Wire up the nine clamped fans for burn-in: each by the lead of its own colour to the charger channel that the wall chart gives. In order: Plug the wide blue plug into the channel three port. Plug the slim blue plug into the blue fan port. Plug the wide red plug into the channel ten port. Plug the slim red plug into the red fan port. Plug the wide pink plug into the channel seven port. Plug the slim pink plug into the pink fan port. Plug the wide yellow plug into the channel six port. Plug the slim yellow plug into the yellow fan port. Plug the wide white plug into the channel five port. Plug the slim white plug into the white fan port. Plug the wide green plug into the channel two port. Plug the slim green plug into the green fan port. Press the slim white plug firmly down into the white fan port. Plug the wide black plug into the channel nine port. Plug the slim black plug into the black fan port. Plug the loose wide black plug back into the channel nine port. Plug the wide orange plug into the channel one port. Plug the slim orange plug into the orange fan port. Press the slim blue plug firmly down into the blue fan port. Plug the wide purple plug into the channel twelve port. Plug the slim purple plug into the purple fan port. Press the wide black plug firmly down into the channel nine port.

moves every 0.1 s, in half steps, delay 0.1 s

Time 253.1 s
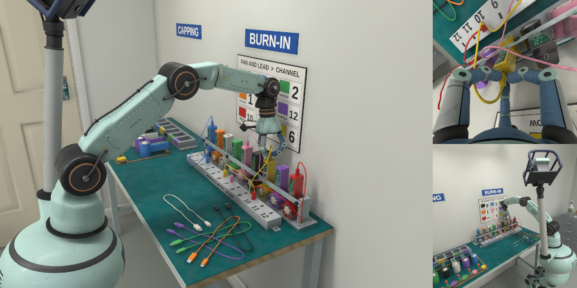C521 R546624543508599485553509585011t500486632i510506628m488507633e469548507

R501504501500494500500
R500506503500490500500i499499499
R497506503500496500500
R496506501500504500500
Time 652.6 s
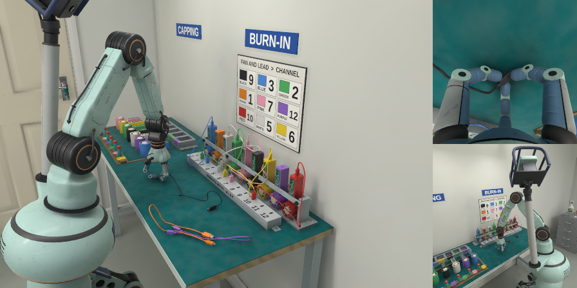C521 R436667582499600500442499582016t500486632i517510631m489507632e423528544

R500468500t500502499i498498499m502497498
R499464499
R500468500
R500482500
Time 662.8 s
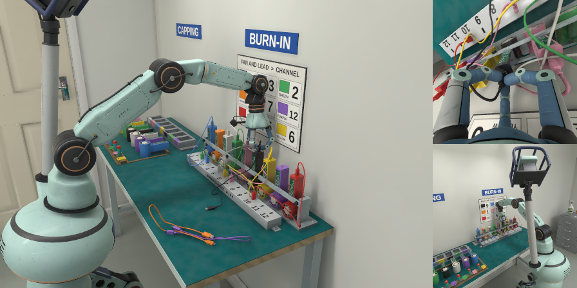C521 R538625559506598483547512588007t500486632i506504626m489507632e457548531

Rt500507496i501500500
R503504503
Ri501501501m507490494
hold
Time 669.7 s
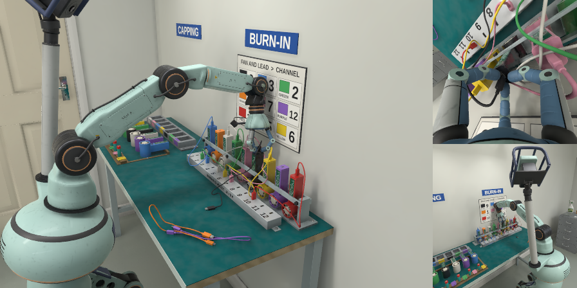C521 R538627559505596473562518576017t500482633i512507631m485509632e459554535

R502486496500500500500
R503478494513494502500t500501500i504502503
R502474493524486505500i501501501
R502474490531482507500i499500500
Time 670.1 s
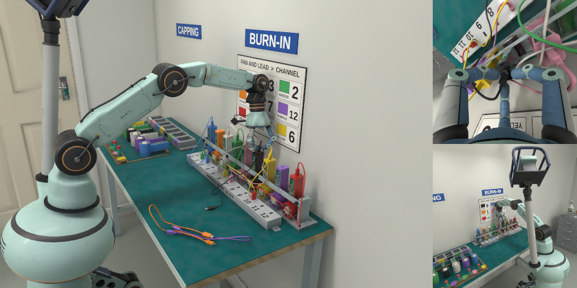C521 R538625559505597476560516578022t500482633i518510634m484509633e459552533

R502478490528484507500i498499498
R502486496518490505500i498498498
Ri498499499
R500500500
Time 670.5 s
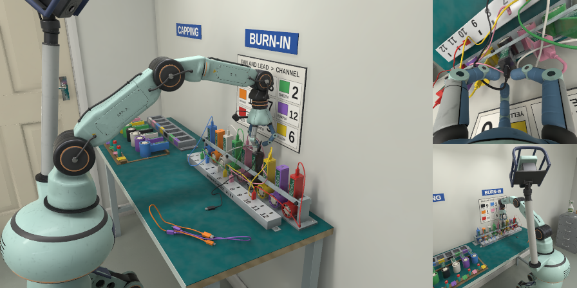C521 R538620558502600495551503586021t500482633i516509633m484509633e458546527

hold
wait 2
R500500503
hold
R500502503
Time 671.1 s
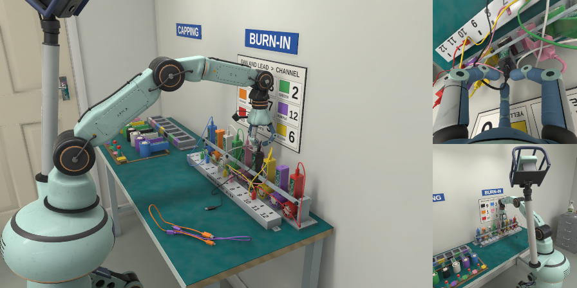C521 R538620558502600495551503586020t500482633i515509633m484509633e458546527

Rt500505500i496497500m504498500
hold
Rt500505500i496497500m504498500
Rt500504500i495498500m504498500
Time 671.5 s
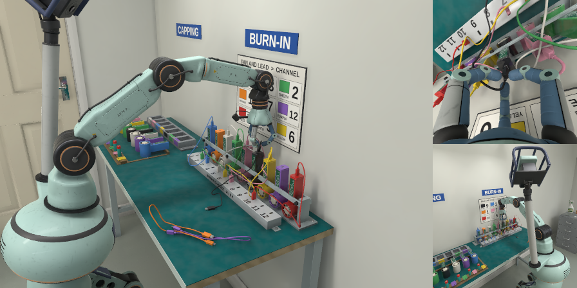C521 R538620558502600495551503586014t500486633i513507633m486508633e458546527

Rt500504500i495498500m504498500
Rt500505500i495497500m504497500
Rt500505500i495497500m505497500
R500500503t500500499i498498500m502499500
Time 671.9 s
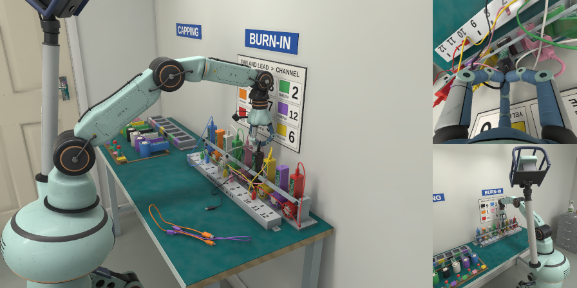C521 R538620558502600495551503586003t500491633i508505633m491505633e458546527

Rt500504497i494496496m506496496
R500502500t500505496i494496495
Rt500506497m506497496
hold
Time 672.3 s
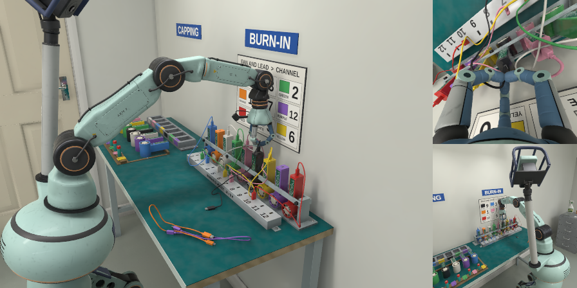C521 R538620558502600495551503586001t500492633i507504634m491505633e458546527

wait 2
R500502500
hold
R499504501
R497506503
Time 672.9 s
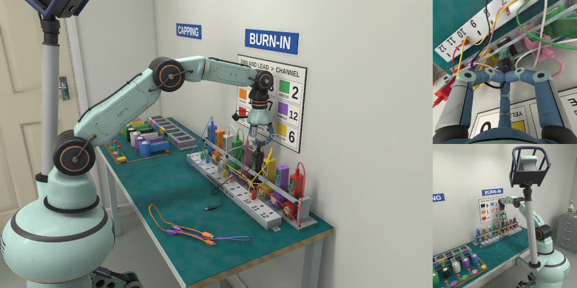C521 R538620558502600495551503586001t500492633i507504634m492505633e458546527

R497510503
R499512501
R500516500
R500518497
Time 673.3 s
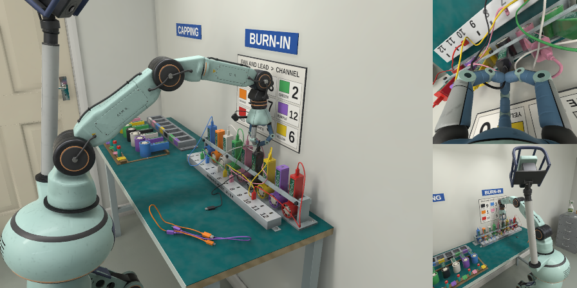C521 R538620559502600496551503586001t500492633i507504633m492505633e457546527

R500520497
Ri493496495m507495496
Rt500506497i492495495
Ri491495494m508495495
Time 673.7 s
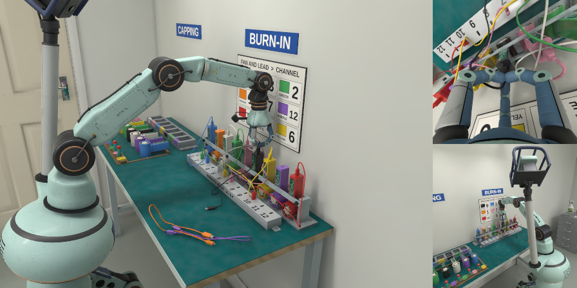C521 R538621558502600496551502586001t500493632i507504633m492505632e457546527

Rt500507496i491494493m509494494
hold
R501510499t500502497i495497495m505497496
R501506499t500493500i504502498m496501499
R500502500t500487501i511506500m491505501
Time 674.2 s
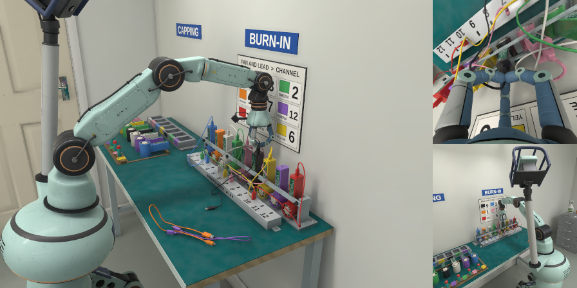C521 R538621558502600496551503586002t500492631i507504632m492505631e457546527

R500498500t500487502i512507501m490506502
R500492500
R500488500t500498500i503502501
R494474503
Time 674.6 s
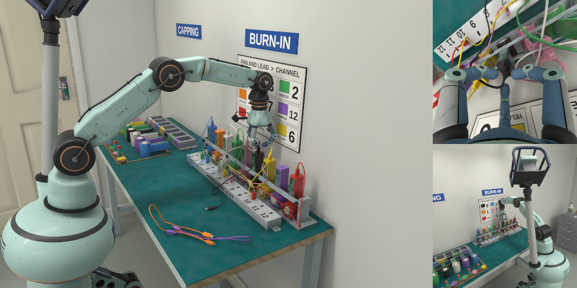C521 R538621558502600495551503586026t500479633i518510632m482510633e458546527

R487458504500498500500
R463442496500492500500
R437436482500482503500
R410452464500466506500
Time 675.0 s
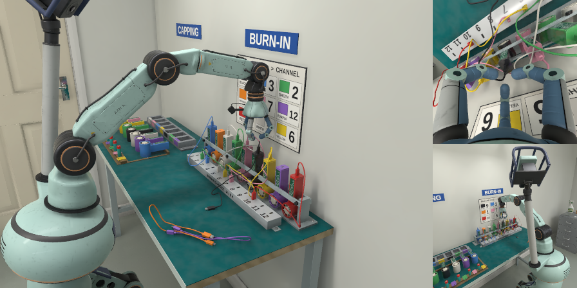C521 R532611558502600496547503588027t500479633i518511633m481511633e454541526

R393476449500450508500
R391502440500440511500
R397526435499434514500
R418556434502430514500
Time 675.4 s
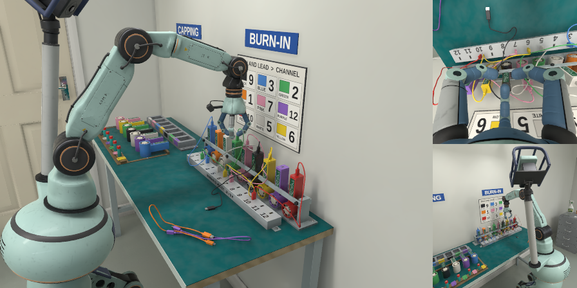C521 R510608547498600496510504599027t500479633i518511633m481511633e436523518

R442578437504430513500
R457596439504430513500
R467606443504430513500
R474612451505436512500
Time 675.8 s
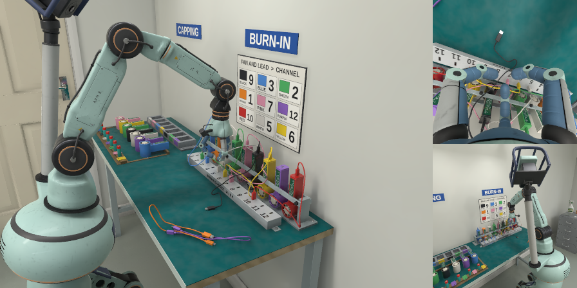C521 R497626533491600496458500591027t500479633i518511633m481511633e431519513

R476616457505442509500
R483608467504454507500
R491588481503468506500
R495570491501482501500
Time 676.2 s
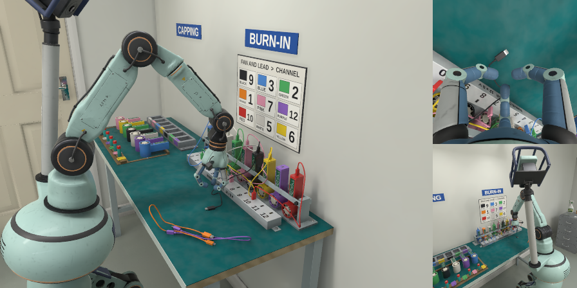C521 R493649525486599495427493568027t500479633i518511633m481511633e440525514

R497550497
R499526499
hold
R500500500
